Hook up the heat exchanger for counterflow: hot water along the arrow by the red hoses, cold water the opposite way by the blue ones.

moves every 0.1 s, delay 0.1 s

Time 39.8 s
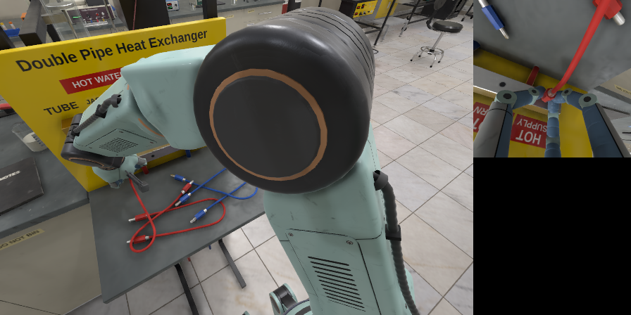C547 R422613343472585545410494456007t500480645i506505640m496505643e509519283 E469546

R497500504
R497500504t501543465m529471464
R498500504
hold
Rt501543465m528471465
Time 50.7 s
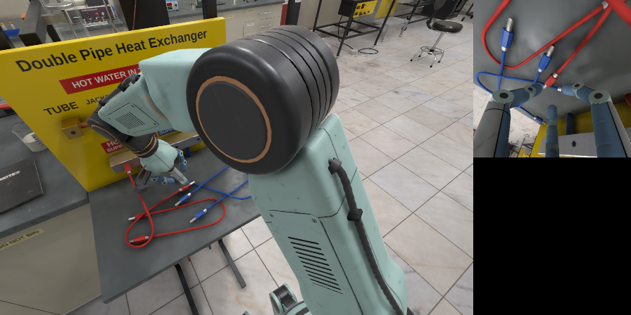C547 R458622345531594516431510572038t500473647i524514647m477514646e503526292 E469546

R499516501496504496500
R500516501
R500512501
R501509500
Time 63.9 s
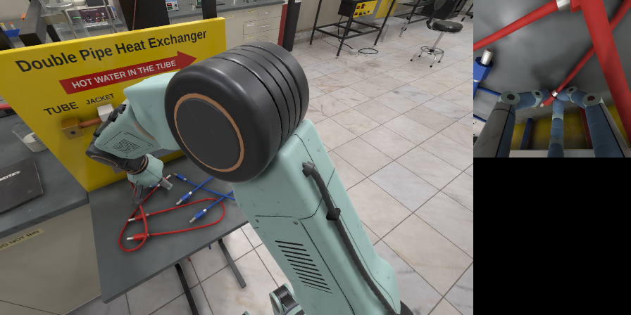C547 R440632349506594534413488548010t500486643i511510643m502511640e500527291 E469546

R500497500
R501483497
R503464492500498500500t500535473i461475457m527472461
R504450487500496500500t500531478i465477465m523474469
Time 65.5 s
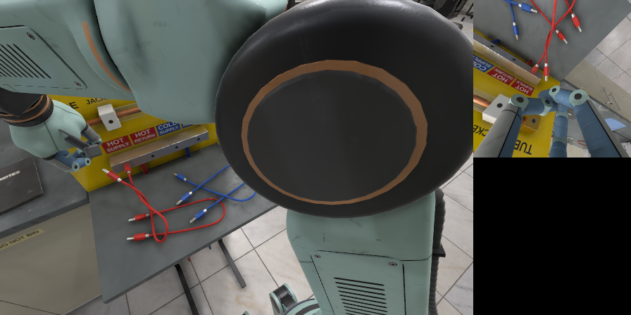C547 R420576323484595528420504440013t500507630i500484631m518508627e513516276 E469546

R491499512500497500500t500480517i508520516m475496520
R496500507t500484515i505518513m475495518
Rt500487513i499516508m478492516
Rt500500503i488509498m489493505
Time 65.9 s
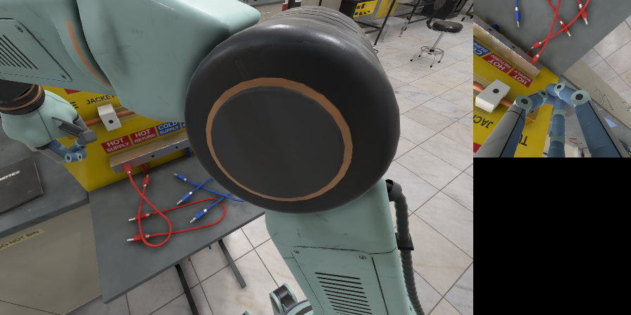C547 R416576326483595527424504436001t500498643i512494646m508507640e508518278 E469546

R500500500500500500500t500501501i490506498m491495503
Rt500498501i493506499m490496503
Rm490496504
Rt500500499i489503496m495494501
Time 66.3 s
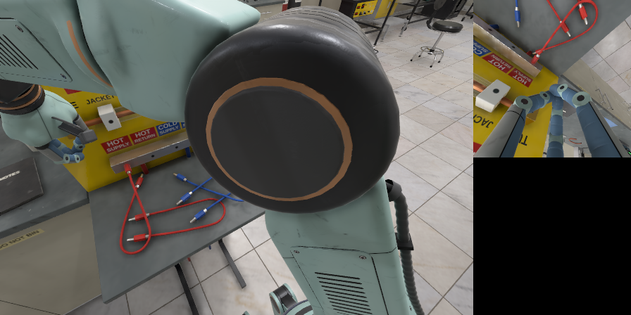C547 R416576326483595527424504436000t500497646i512497648m504508643e508518278 E469546

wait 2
Rt500499500i491502497m496497501
Rt500493501i496505498m491500502
Rt500482502i507511500m481506504
Rt500475502i514515500m475510504
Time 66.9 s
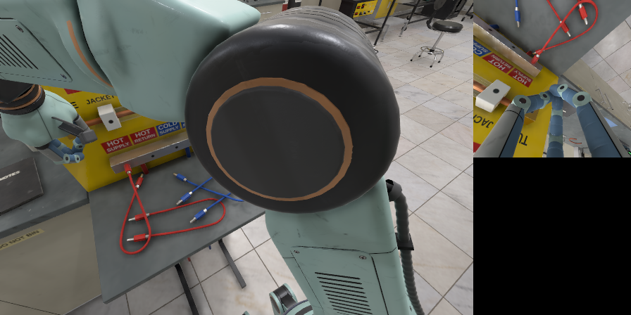C547 R416576326483595527424504436000t500496645i512497647m504508643e508518278 E469546

Rt500480501i513514500m479507502
hold
Rt500497500i503504500m494500500
hold
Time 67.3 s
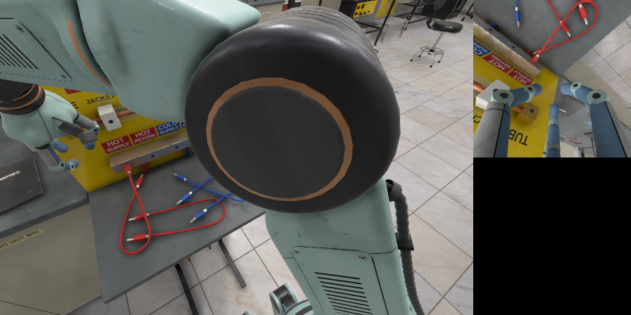C547 R416576326483595527424504436039t500471647i524514647m478515647e508518278 E469546

Rm499499500
R500499500t500501500
R500501499500501500500
R502512494497505498500t500501500i499500500m500499500
R505525488494510497500
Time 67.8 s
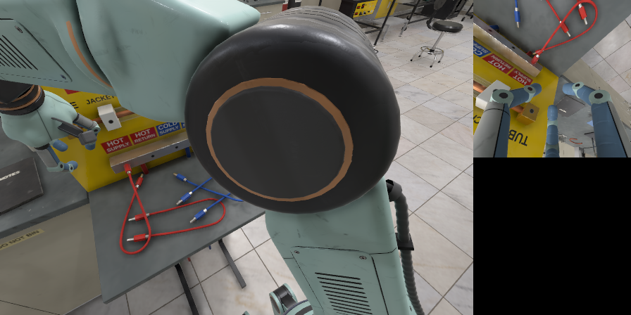C547 R417578325485595526422504438040t500472647i524514647m477514647e508518278 E469546

R508538483491516496500
R510545480489519495500
R510549478487521495500
R510550478487521497500
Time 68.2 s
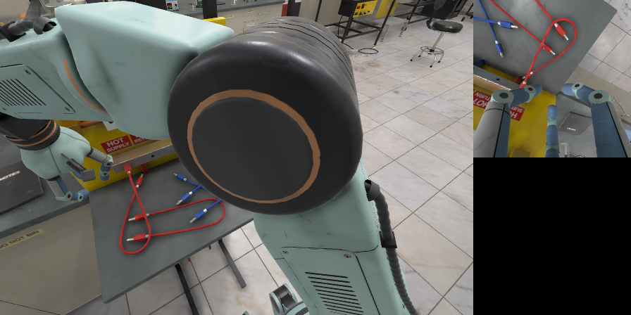C547 R421596316497599513408502461039t500472647i523514647m477514647e505520279 E469546

R509551482489518498500
R508550486491514499500
R504540492494507500500
R501527497498502500500
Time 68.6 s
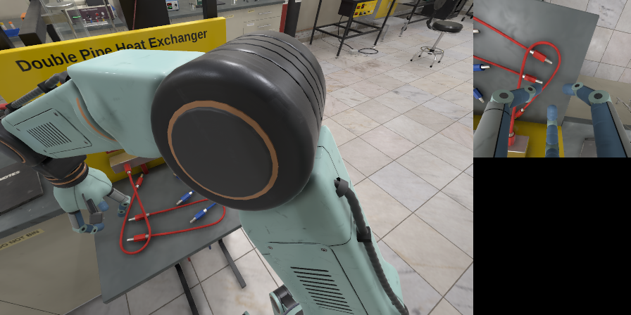C547 R424617309500600500402500481039t500472647i523514647m477514647e501523281 E469546

R500515500
R500508500500500500500
hold
R500501500
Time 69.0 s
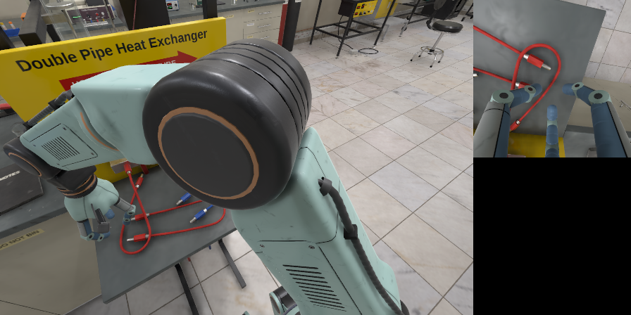C547 R424621309500600500402500481039t500472647i523514647m477514647e500524282 E469546

hold
hold
R500508500
R499516500
R499520500
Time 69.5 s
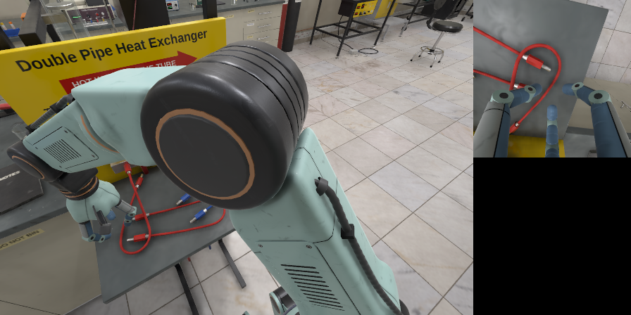C547 R424624309500600500402500481039t500472647i523514647m477514647e499524282 E469546

R499520500
R500517500
R500512500
R500507500
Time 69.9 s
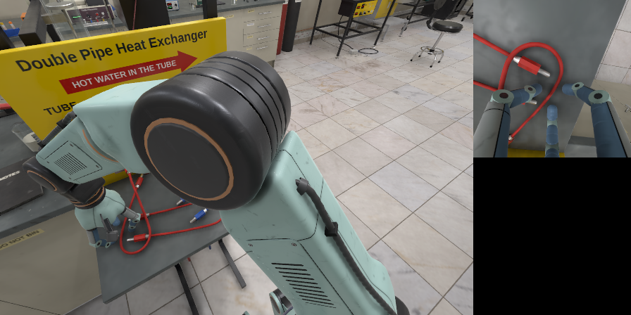C547 R424632309500600500402500481039t500473647i523514647m477514647e496527284 E469546

hold
hold
Rt500505500i496497500m504497500
hold
Rt500505500i496497500m504497500
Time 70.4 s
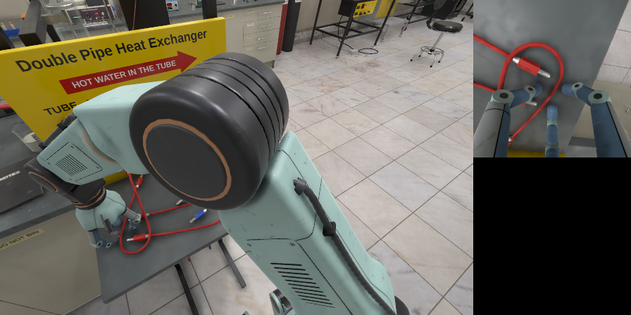C547 R424632309500600500402500481033t500475647i521512647m479512647e496527284 E469546

Rt500505500i496497500m504497500
Rt500505500i496497500m504498500
Rt500505500i496497500m504498500
Rt500505500i496498500m504498500
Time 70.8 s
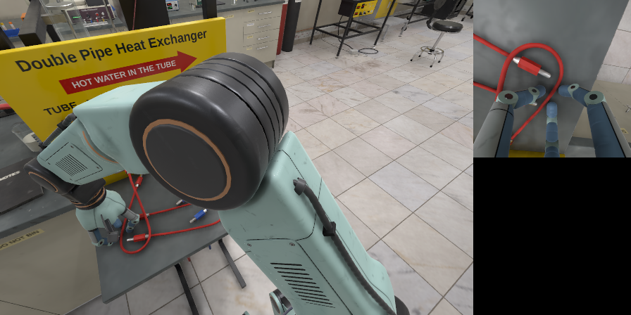C547 R424632309500600500402500481023t500480647i517509647m483510647e496527284 E469546

Rt500505500i496498500m504498500
Rt500505500i496498500m504498500
Rt500504500i496498500m504498500
Rt500504500i496498500m504498500
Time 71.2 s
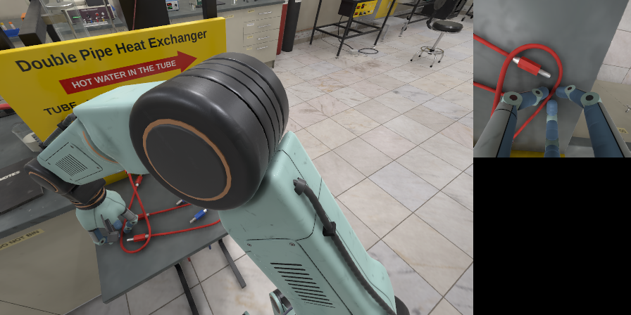C547 R424632309500600500402500481013t500486646i513507646m487507646e496527284 E469546

Rt500504500i496498500m504498500
Rt500504500i496498500m504498500
Rt500504500i496498500m504498500
Rt500505500i495497500m505497500
Rt500506500i495497500
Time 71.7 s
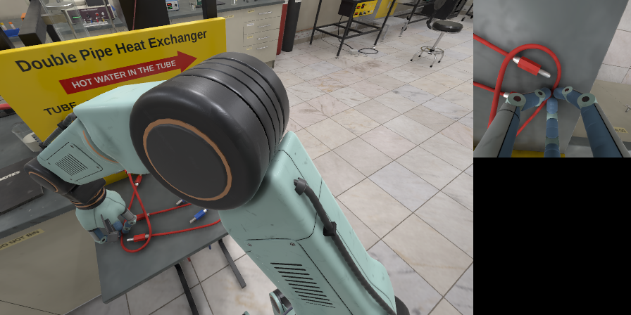C547 R424632309500600500402500481007t500489647i510506647m490506647e496527284 E469546

Rt500507499i494497499m506496499
Rt500502498i493496498m507496498
Rt500505498i495497498m505497498
Rt500523486i474485480m526485480
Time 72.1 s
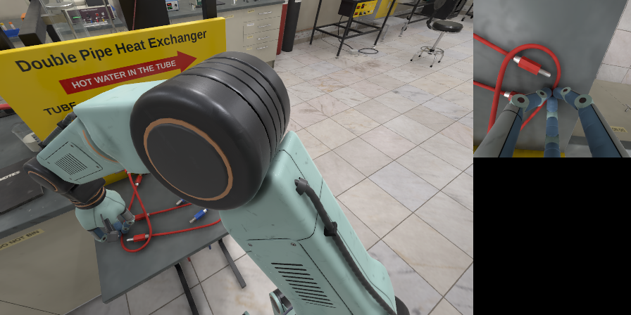C547 R424631309500600500402500481004t500489648i509504648m492505648e496527284 E469546

Rt500539471i459477455m541477455
R500506500t500546456i453473432m545473433
Ri456475435
R499506500i457475436
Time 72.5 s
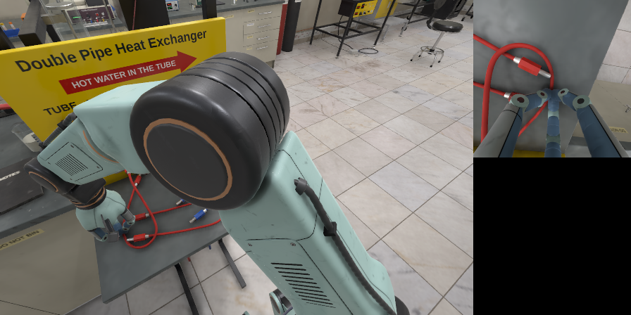C547 R424632309500600500402500481000t500492647i504502646m497506646e496527284 E469546

R498506500t500544458m542472437
R498507500
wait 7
Ri456476437
hold
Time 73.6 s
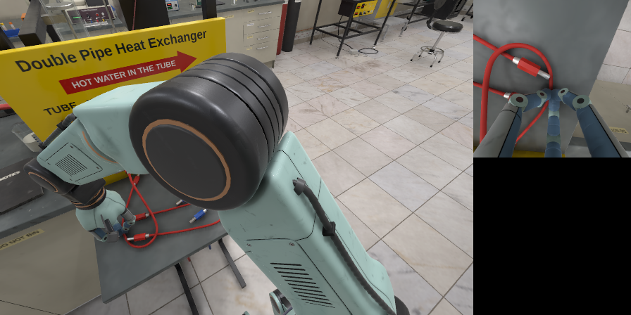C547 R424632309500600500402500481000t500491647i505502646m497506646e495527284 E469546

hold
R499501500
R499496498
R501493489
R503492478
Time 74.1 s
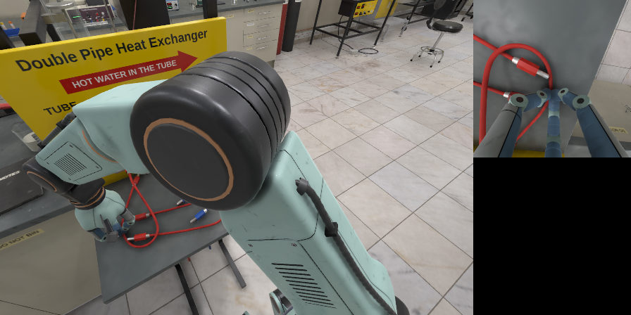C547 R425630307500600500402500481000t500491647i505502646m497506646e497526282 E469546

R504495470
R504499465
R504500467
R504500471
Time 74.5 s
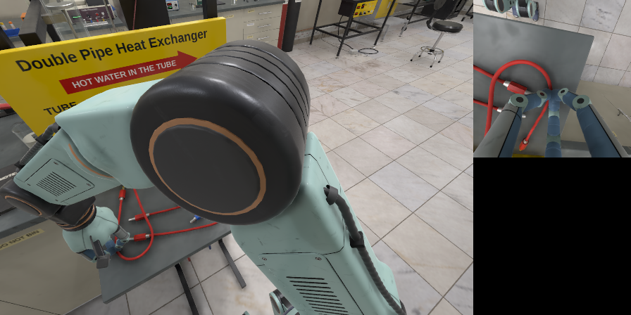C547 R426629294500600500402500481000t500491647i505502646m497506646e500522277 E469546

R503500478
R502501485
R501501492
hold
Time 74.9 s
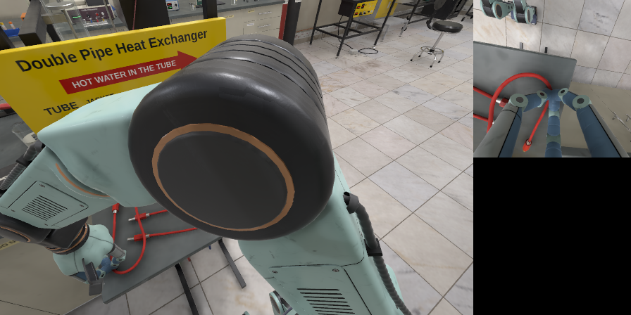C547 R427629287500600500402500481000t500491647i505502646m497506646e501521275 E469546

hold
hold
Rt500544459
Rt500537469i462479453m536475453
Rt500512489i485492484m514488484
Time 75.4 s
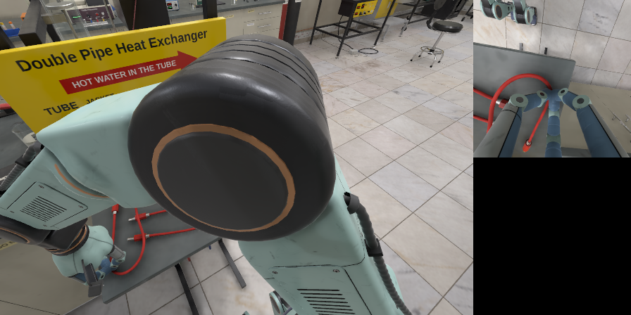C547 R427629287500600500402500481000t500491647i505502646m497506646e501521275 E469546

Rt500487498i513508499m486505499
Rt500481500i519512501m479508501
Rt500480502i522516504m476510503
Rt500486502i513509503m485507503
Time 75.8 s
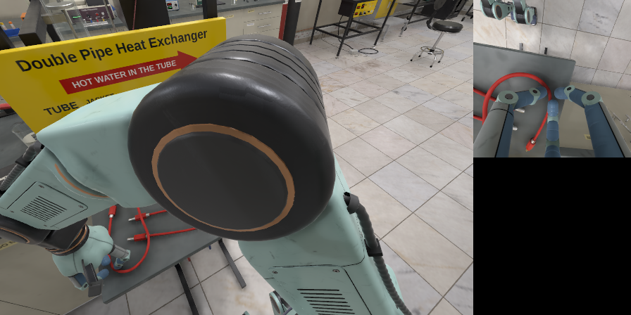C547 R427629287500600500402500481032t500474646i520511646m480512646e501521275 E469546

Rt500496500i504503501m495502501
hold
R500499500t500513496i486492494m514492494
R500498500t500524490i473484484m528484484
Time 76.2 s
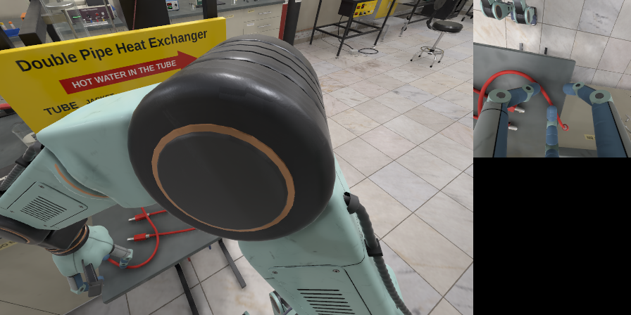C547 R427629287500600500402500481041t500470646i524514646m475514646e501521275 E469546

R500490500t500530485i466480476m535480476
R499479502t500491504i511506505m489506505
R495473514502496500500
R490473529505492500500
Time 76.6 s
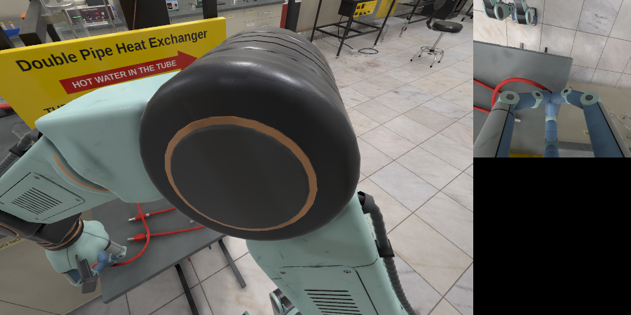C547 R426621289500600501402500479020t500479645i515508643m485508643e503520275 E469546

R486478540507490501500
R484484546508488502500t500499499
R483486549509487502500t500501499
R483488548509487502500t500499500
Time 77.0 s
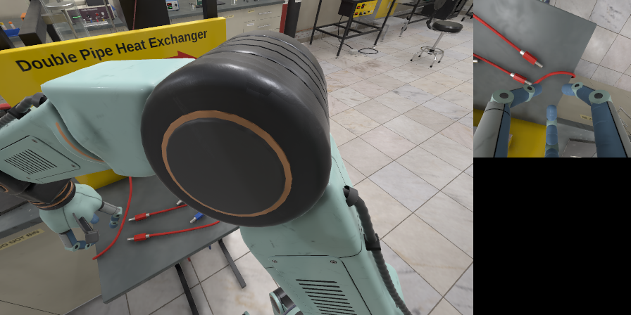C547 R420614306497599510407501464038t500473646i523513646m476513646e502521277 E469546

R485498544508489502500t500499501
R487510537507491503500
R492517524505494502500
R497519509
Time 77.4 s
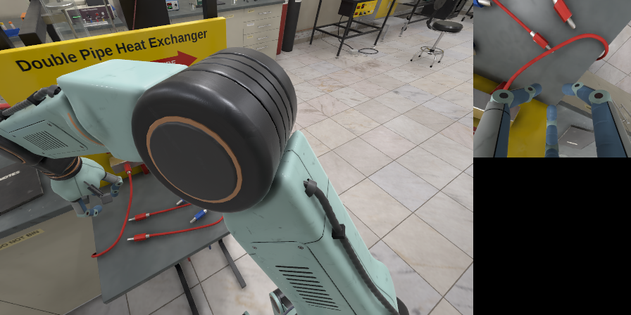C547 R414616324492598520413503450038t500472647i523513646m476513646e497526283 E469546

R499514501
R500509499
R500505499
hold
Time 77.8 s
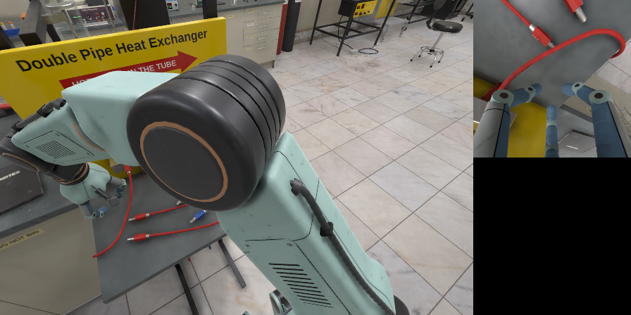C547 R414620325491598520414503450038t500472647i523513646m476513646e495527284 E469546

hold
hold
hold
hold
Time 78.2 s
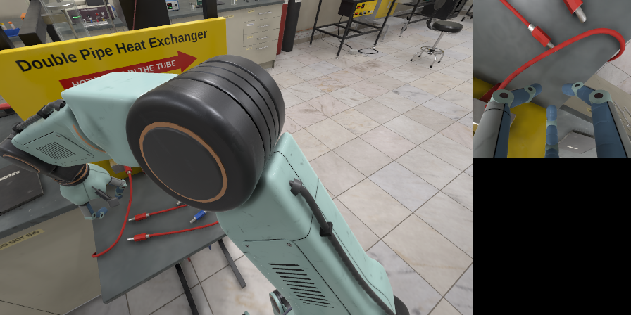C547 R414620325491597521414503450038t500472647i523513646m476513646e495528284 E469546

hold
hold
hold
hold
